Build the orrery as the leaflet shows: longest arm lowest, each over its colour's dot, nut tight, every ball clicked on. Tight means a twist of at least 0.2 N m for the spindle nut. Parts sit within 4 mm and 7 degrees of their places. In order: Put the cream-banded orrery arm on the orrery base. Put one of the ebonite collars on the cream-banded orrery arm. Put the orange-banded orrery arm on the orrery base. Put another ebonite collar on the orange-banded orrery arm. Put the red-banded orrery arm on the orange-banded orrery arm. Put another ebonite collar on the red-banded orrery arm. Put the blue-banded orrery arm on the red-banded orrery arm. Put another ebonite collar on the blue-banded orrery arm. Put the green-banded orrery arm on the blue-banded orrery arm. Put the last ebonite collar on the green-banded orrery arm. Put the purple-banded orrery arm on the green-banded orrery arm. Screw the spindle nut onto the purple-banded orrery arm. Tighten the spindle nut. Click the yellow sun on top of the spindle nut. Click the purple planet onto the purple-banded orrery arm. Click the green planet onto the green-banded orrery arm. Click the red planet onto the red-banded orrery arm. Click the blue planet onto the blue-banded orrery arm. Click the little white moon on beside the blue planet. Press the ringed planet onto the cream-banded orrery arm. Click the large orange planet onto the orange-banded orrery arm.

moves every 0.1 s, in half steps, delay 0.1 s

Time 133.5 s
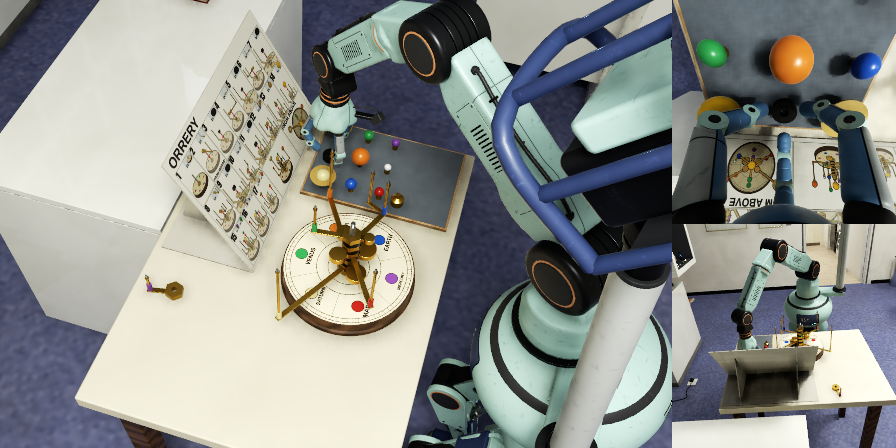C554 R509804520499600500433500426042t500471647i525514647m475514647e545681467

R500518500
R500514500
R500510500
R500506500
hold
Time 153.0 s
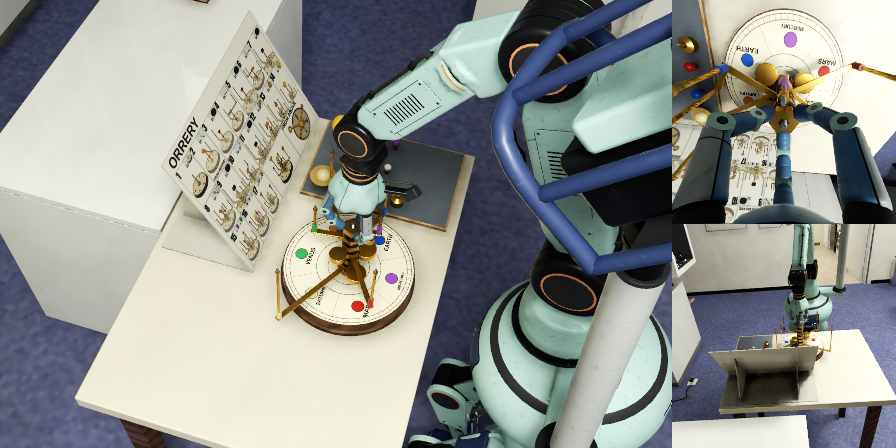C554 R517771448499600500438500422025t500479646i518510645m482510645e565640420

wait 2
Rt500513494i486491493
R500502500500502500500t500510496i489493495m512493494
Rt500503499i496498499m504497499
Rt500499500i501500500m499500500
Rt500497500i502501500m497501500
hold
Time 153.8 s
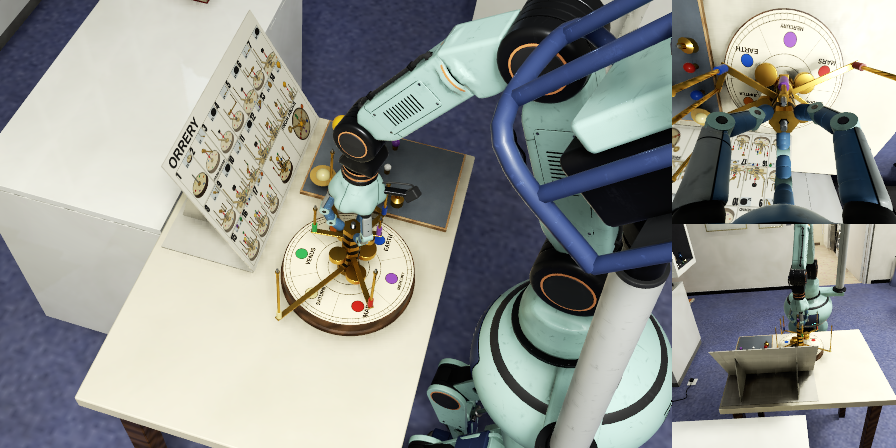C554 R517771448499600500437500422029t500477646i520511646m480510646e565640420

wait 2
Rt500499500i501501500m500501500
Rt500498500i502501500m499502500
Ri502502501m499502501
hold
R500496500t500499501i501501501m499501501
R500480500
R501460502
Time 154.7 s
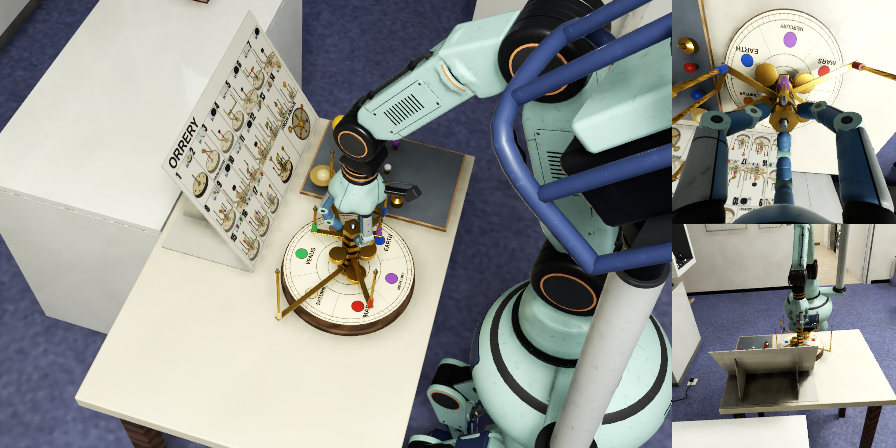C554 R517770448499600500437500422037t500473647i523513647m477513647e565640420

R506440508500496500500
R511428519500492500500t500506500i495497500m505497500
R522434538500482500500
R532450556500472500500t500506500i495497500m505497500
R542474569499468498500t500502499i498499499m502499499
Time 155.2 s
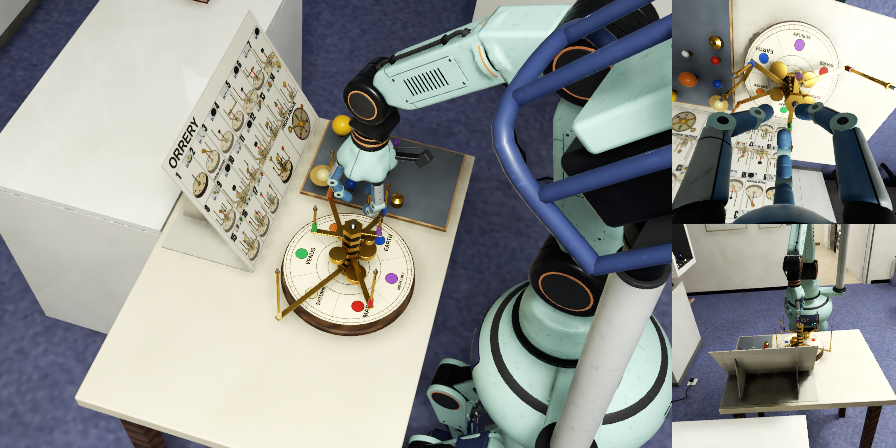C554 R520754454499600500445500416028t500478647i519511647m481511647e576636415

R543494575500466497500t500506498i493496497m507496497
R545506576502464499500t500501500i499499500m501499500
R546510575502464499500t500505498i493496497m507496497
R546514575502464499500t500510496i488493494m512493494
R545522573502464499500t500499501i501501501m499501501
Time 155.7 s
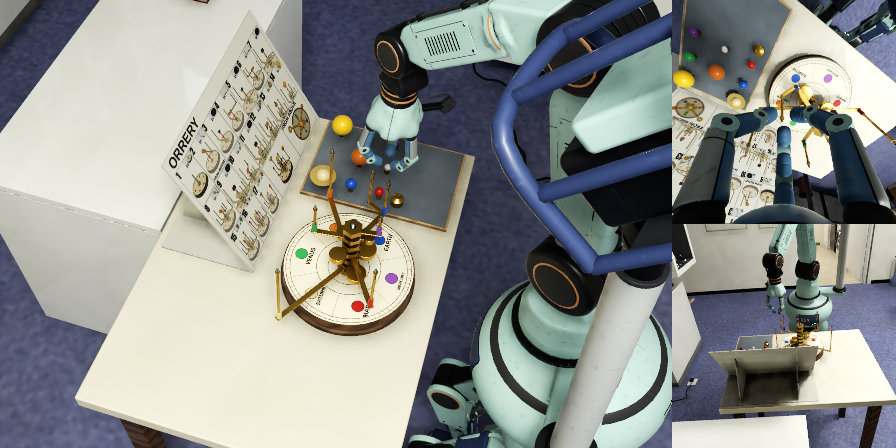C554 R533753474499600499475499403014t500484645i513507645m487507645e576637419

R543540570502466499500
R536558560502472499500
R524576544502480499500
R514584527503488500500
R508590511
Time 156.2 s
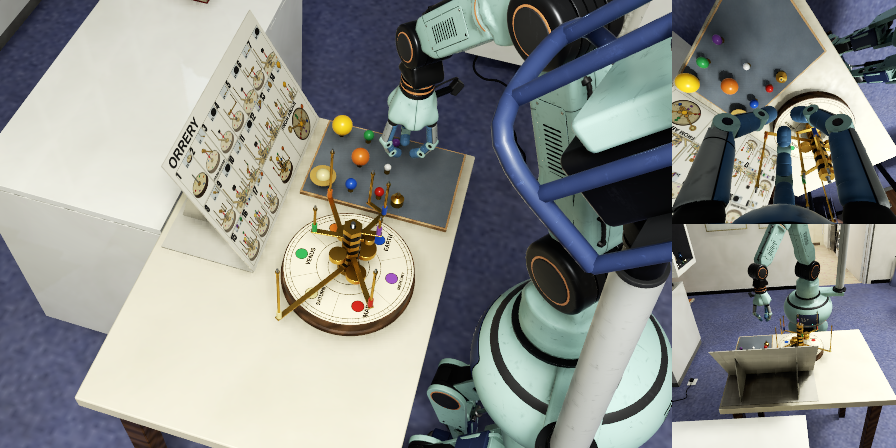C554 R542767490500600499500499400019t500482647i515509646m485509646e571642433

R502590503
R499590498502500499500
R499588498
R500572500
R502552499
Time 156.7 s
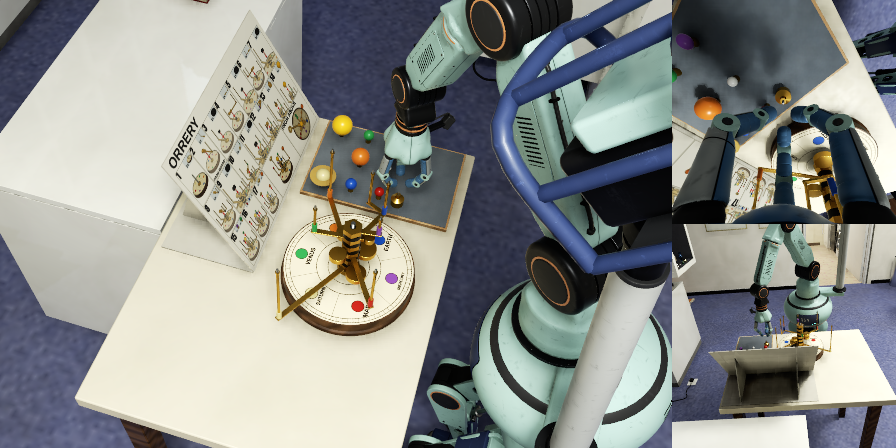C554 R542791490500600499502499400019t500482647i515509646m485509646e562653449

R502528499
hold
R500500500
hold
R500502500
R498510501
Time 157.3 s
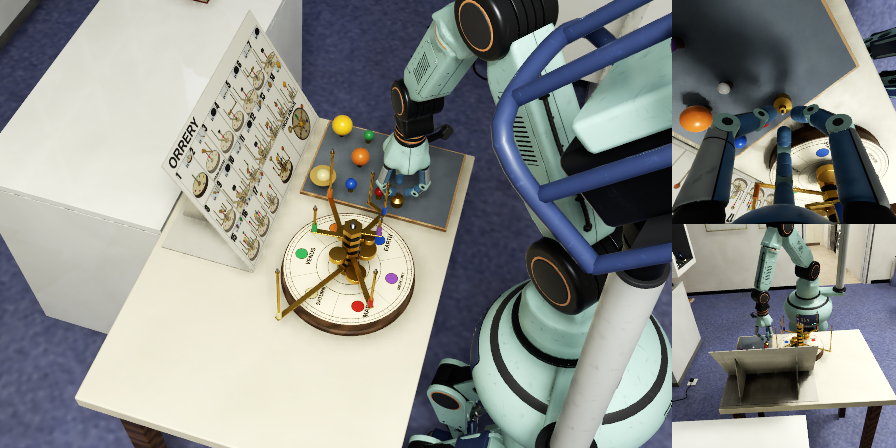C554 R543797490500600500502500400019t500482647i515509646m485509646e559657453

R498518504502500499500
R500524503
R500524500
R500518500
R500510500
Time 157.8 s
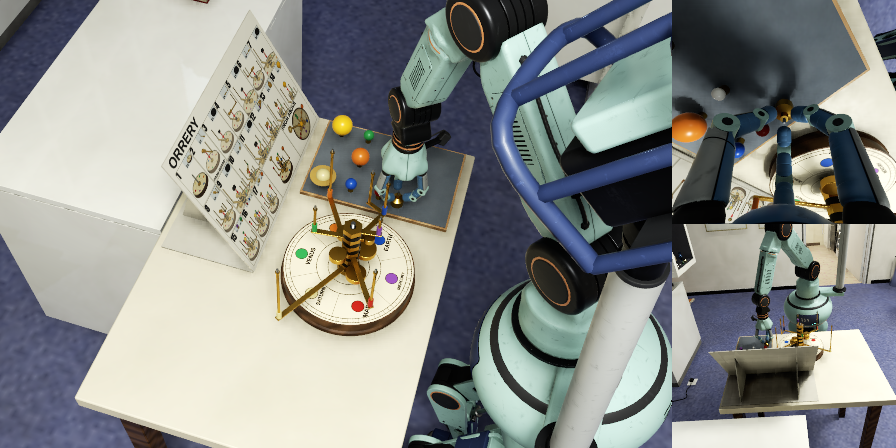C554 R542802491500600500502500400019t500482647i515509646m485509646e557660456

hold
hold
Rt500505500i496498500m504498500
hold
Rt500505500i496498500m504498500
Rt500505500i496497500m504497500
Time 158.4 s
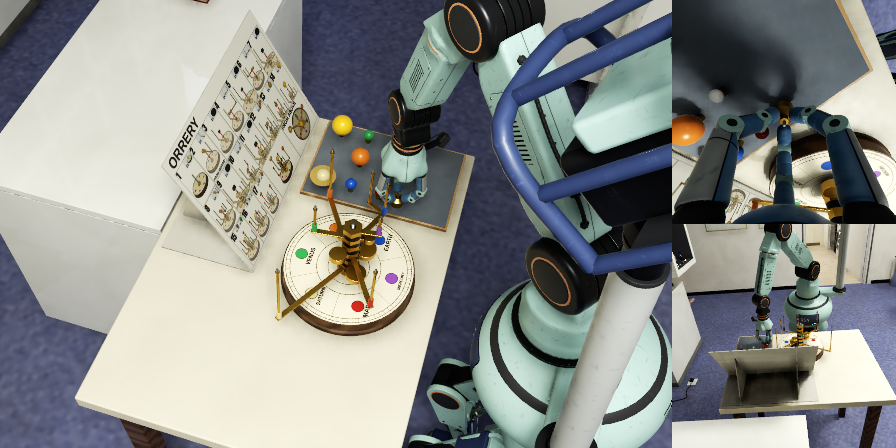C554 R542803491500600500502500400012t500486647i512507646m488507646e557661457

Rt500505500i496497500m504497500
Rt500503500i496497500m504497500
Rt500503498i497498498m503498498
R500502500t500507496i492495495m508496495
Rt500511494i487492492m512493492
Rt500511494i486492491m513492492
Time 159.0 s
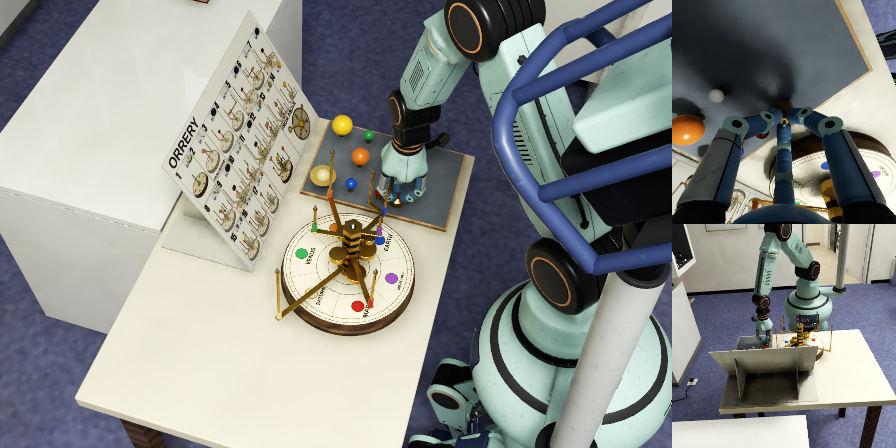C554 R542803491500600500502500400006t500489647i510506647m490505647e557661457

hold
Rm513493492
hold
hold
R500484500
R500466500
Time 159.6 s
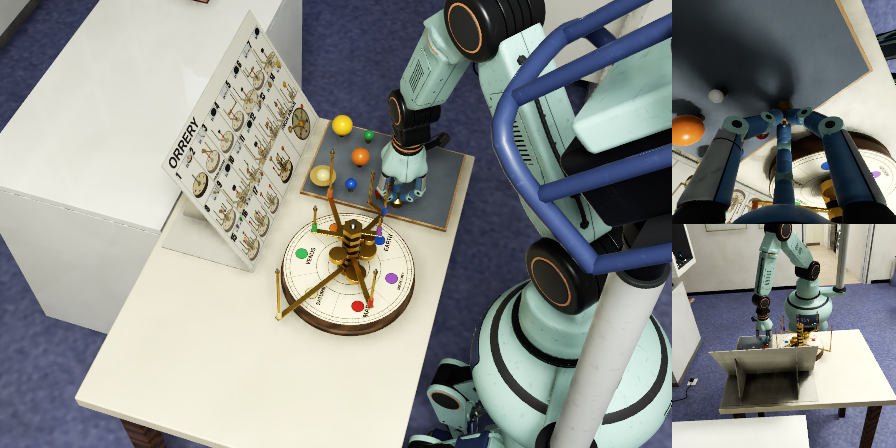C554 R542803491500600500502500400005t500490646i509506646m491505646e557661457

R500448500
R500436500
R500430500
R499432498
R499432498
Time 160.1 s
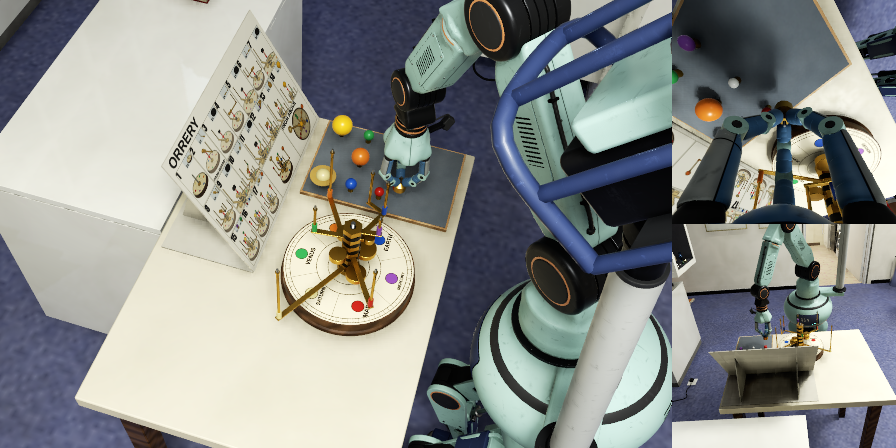C554 R542788491500600501502501400005t500490646i509506646m491505646e562652448

R500432500
R500432500
R499432498
R497432495498498501500
R496432491498496501500
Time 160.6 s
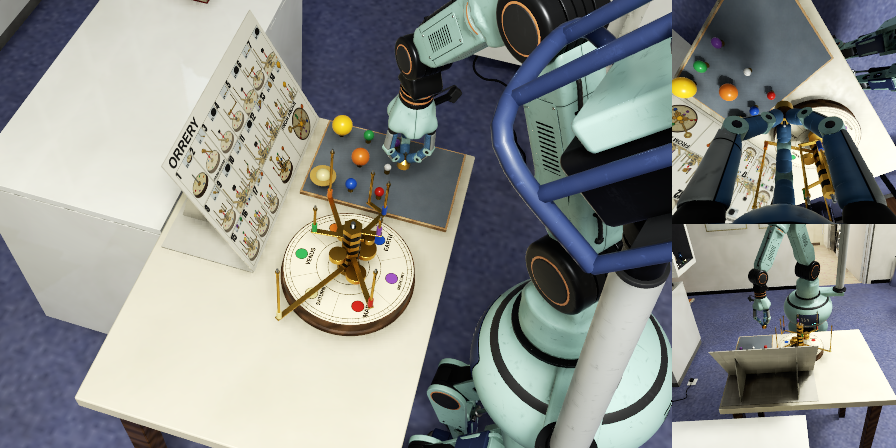C554 R542770491500600501502501400005t500490646i509506646m491505646e569644436

R489434481500492500500
R478440466499488498500
R465448444499480498500
R456458425500474500500
R450472413500470500500
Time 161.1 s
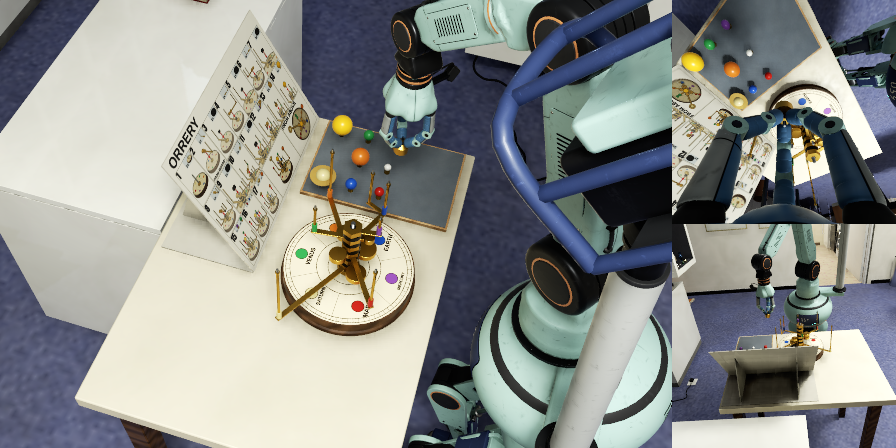C554 R538753483500600501512501401005t500490646i509506646m491505646e575638423

R446484408500468500500
R444492407500466500500
R445498409497468500500
R450514416497470500500
R456532428498474501500
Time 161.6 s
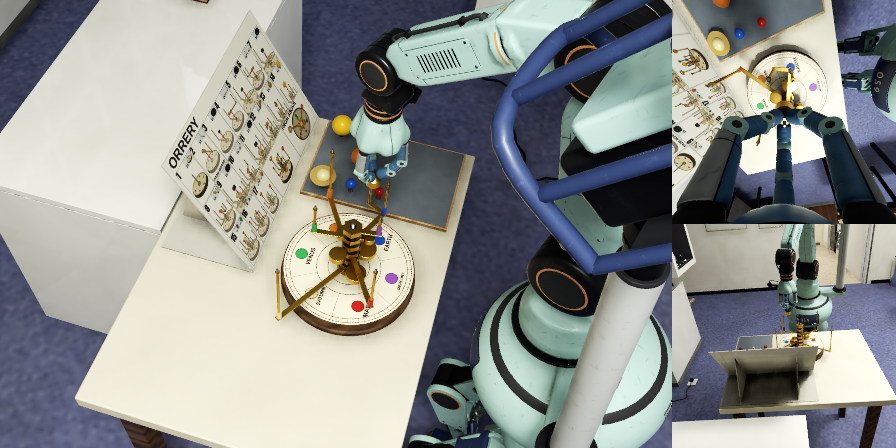C554 R523748459501600502540502408005t500490646i509506646m491505646e579636413

R472544454498484501500
R488546479498494501500
R497530495498498501500
hold
hold
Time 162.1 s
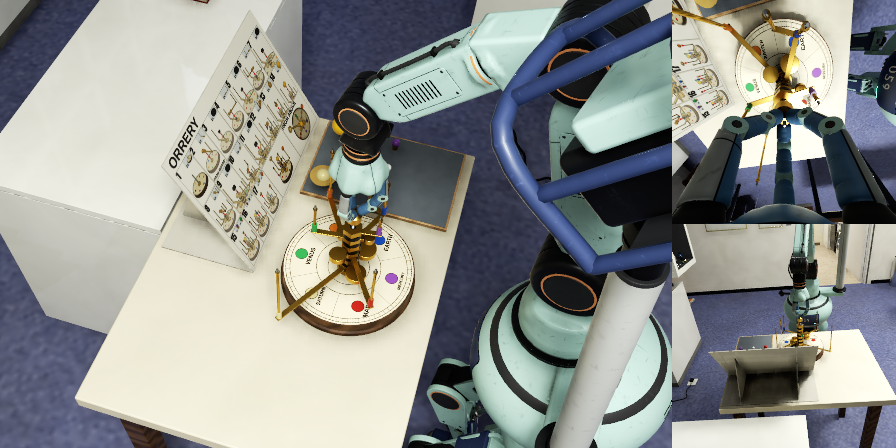C554 R517758448501600502552501414005t500490646i509506646m491505646e574637415

hold
R500502500
R500504500
R500506500498500501500
R500506500
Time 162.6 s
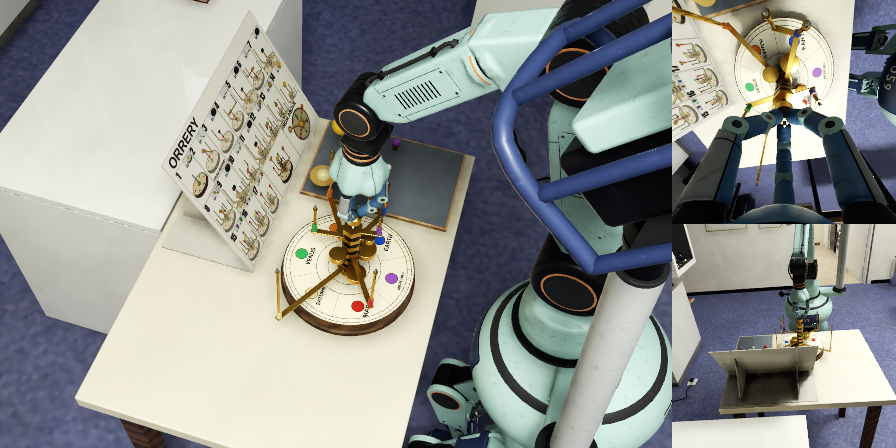C554 R517758448500600501552501414005t500490646i509506646m491505646e573637415

R501508502
R501508502t500510495i487491492
R500510500
R500510500
R500510500
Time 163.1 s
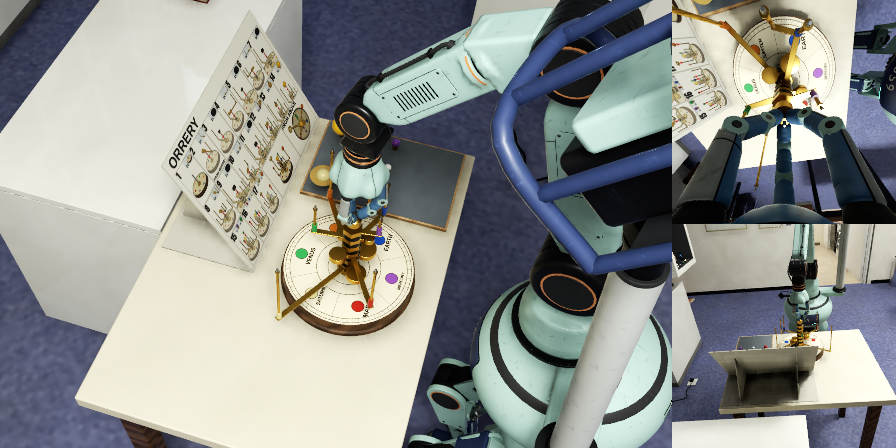C554 R517760448500600501552501414005t500490646i509505646m491505646e572638416

R500510500
R500508500
R500500500
hold
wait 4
R500498500500510500500t500512494i486491491m514493491
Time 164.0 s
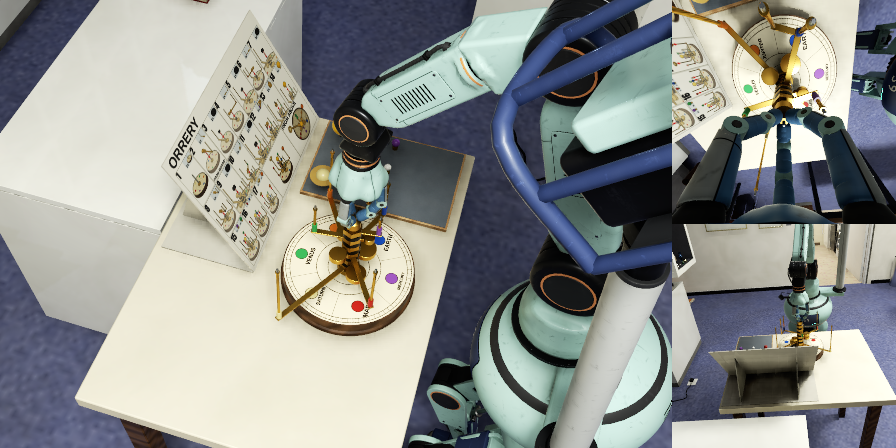C554 R517762448500600501552501414005t500490647i509505646m491505646e571638417

R502498499498528501500t500513493i485491490m515492490
R502498499498560501500
R502498499500590500500
R502498499500604500500
R502498499500608500500
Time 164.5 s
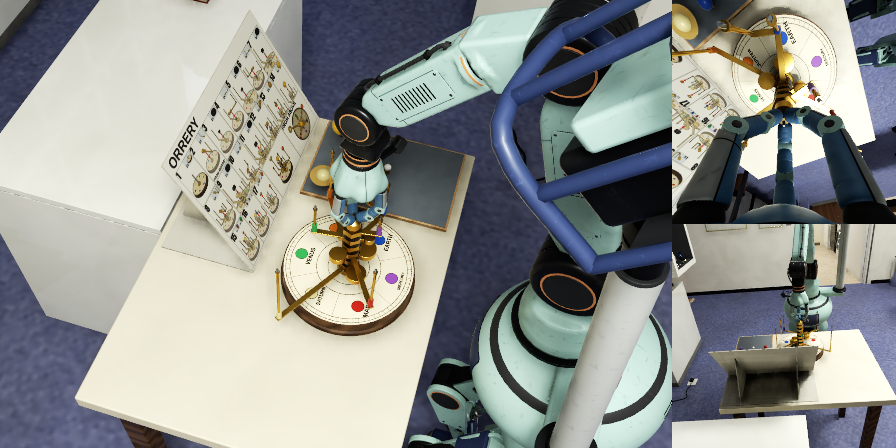C554 R517762448500600501513501401004t500490647i510503646m492506646e571638416

R502498499498608501500i483494490m514490491
R502498499498608501500
R502498499499608498500
R500498500499608498500m514489490
R500498500500606500500
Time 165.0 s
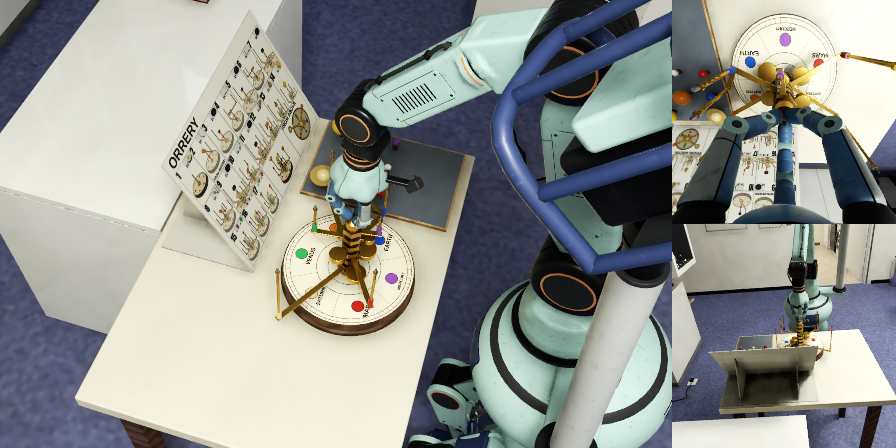C554 R517762448500600501423500437004t500490646i509504646m492507646e571638417

R500498500498606501500
R500498500498608501500
R500498500500608500500i483494490m514488490
R500498500500606500500
R500498500500606500500
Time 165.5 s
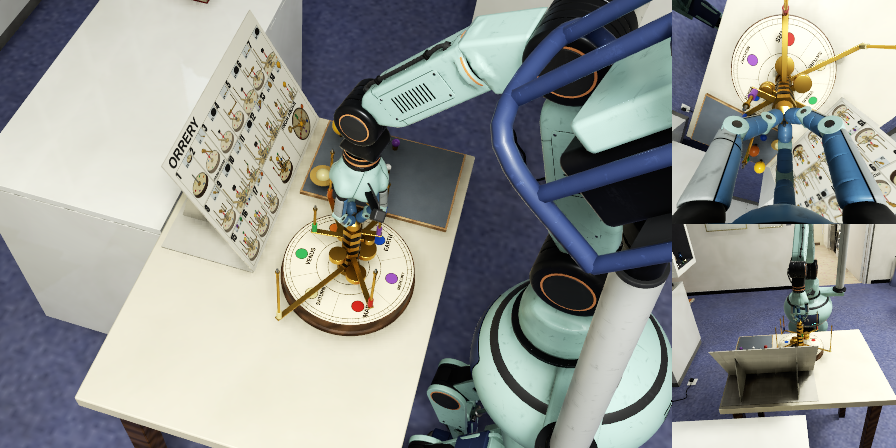C554 R517762448500600500405500531004t500490646i510504646m492506646e571638417

R500498500500606500500
R500498500498608501500
R500498500498608501500i483495490m513487490
R500498500500608500500
R500498500500608500500
